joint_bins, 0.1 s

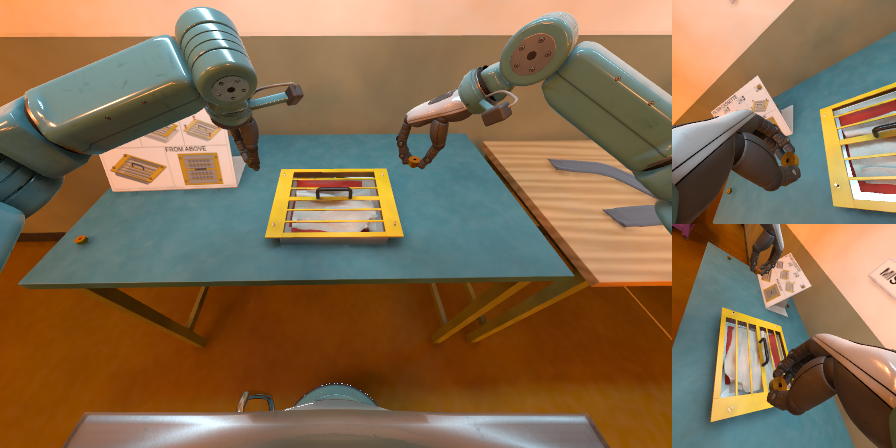R joints 88 44 -63 96 86 -74 0, 540 -162 252, 0 0 -100, 64 76 0, 17, tips 15 29 124, 24 60 125, 6 62 125. L joints 96 32 -75 104 55 -109 92, 538 174 251, 0 0 -100, -85 -52 0, 17, tips 15 -30 124, 24 -61 125, 7 -62 125. Torso joints 329. Base. Head 0 50. Camera 138 0 521, 64 0 -77, 0 -100 0

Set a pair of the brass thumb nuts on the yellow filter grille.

124 127 128 123 135 129 109 6 128 128 128 128 128 128 128 128 128 130 128 119 127 130 131 138 6 128 128 128 128 128 128 128 128 128 128 128 128 128 128 128
